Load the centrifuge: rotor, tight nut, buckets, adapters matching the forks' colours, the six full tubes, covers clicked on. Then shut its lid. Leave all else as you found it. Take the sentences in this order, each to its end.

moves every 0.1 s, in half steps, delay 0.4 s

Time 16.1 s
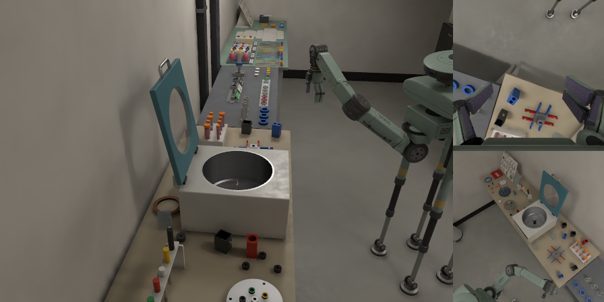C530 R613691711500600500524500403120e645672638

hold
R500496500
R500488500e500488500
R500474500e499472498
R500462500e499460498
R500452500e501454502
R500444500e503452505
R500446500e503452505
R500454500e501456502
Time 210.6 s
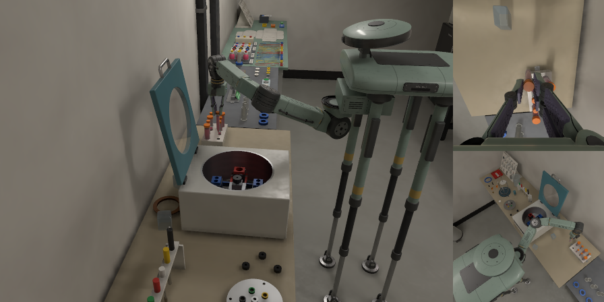C530 R489692671499600500404499527018e540646598

R505462395500520500500
R505462395499518498500
R503460396499518498500
R503460396498520501500
R505460395498520501500
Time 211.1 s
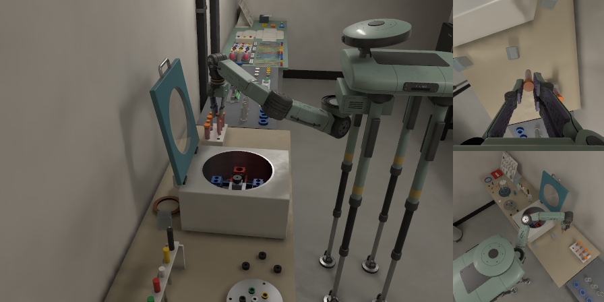C530 R490682643499600501410499544018e550644579

R503462396499518498500e531504465
R502466394499518498500
R501478392499520498500
R502486390498520501500
R503502391498520501500
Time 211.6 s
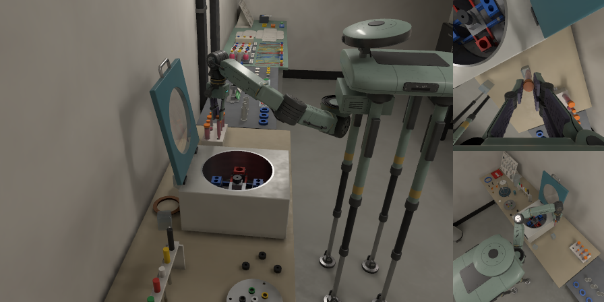C530 R491671615500600501419499559018e560643567

R504516389500520500500
R503528391500520500500
R503534400498518501500
R502540422497514499500
R501544443499510498500e522508482
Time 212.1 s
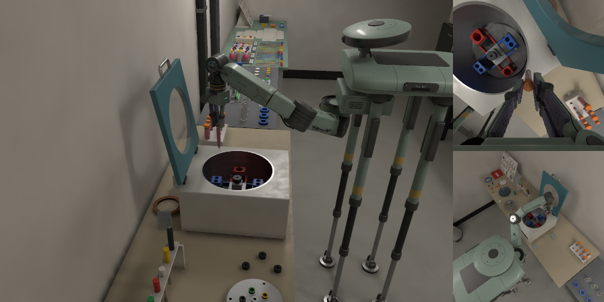C530 R491669587500600501431499572018e568646558

R498532473500506500500e515498491
R500514493e510496497
R500504500e503500498
R500502500
hold
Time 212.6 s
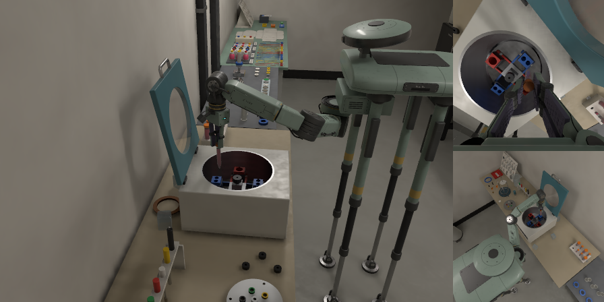C530 R491679568500600501440500580018e574650552

hold
R500500500
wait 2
R493520497499500503500
R488540491
R489552493499500503500
R493558497499500503500
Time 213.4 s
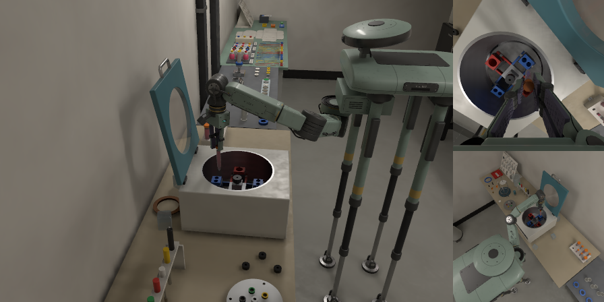C530 R491680568500600500440500580018e574650552

R497564499
R499568498
R500562500
R500554500
R500540500
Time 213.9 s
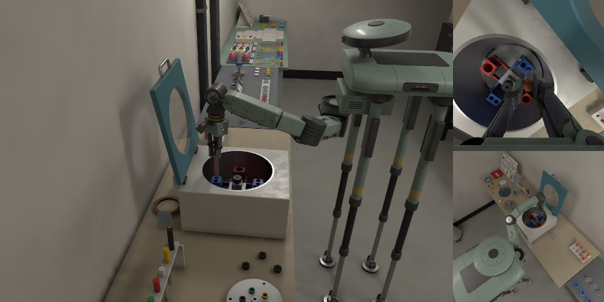C530 R489691567498600499440499580018e575657549

R500530500
R500514500
hold
hold
R500502500500500500515
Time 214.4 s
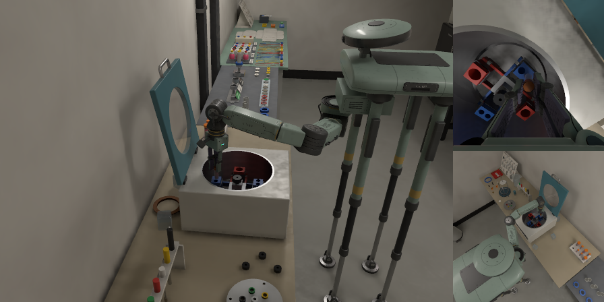C530 R489705567498600500440499580018e577663546

hold
hold
hold
hold
hold
